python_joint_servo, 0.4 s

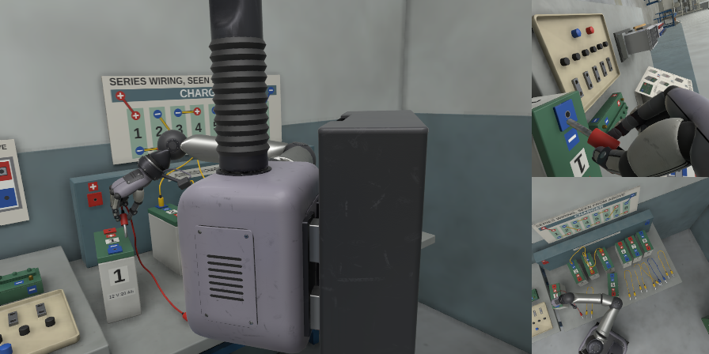R joints 112 92 79 122 -79 -53 -39, 455 -251 236, 38 -11 -92, 49 87 10, 5, tips 15 26 104, 13 49 105, 5 38 53, -8 36 47. Torso joints 705. Base. Camera -119 422 503, 31 -92 -22, -95 -31 -4
arm.servo_j([1.959, 1.613, 1.380, 2.128, -1.387, -0.917, -0.673])
arm.gripper.move(0.005)
arm.move_thumb(0.015, 0.026, 0.104)
arm.move_index(0.013, 0.049, 0.105)
arm.move_middle(0.005, 0.038, 0.053)
arm.move_ring(-0.008, 0.036, 0.047)
torso.move(0.705)
base.move(0.000, 0.000, 0.000)

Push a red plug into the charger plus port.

arm.servo_j([1.909, 1.484, 1.307, 1.863, -1.424, -0.671, -1.137])
arm.gripper.move(0.000)
arm.move_thumb(0.016, 0.047, 0.096)
arm.move_index(0.018, 0.028, 0.095)
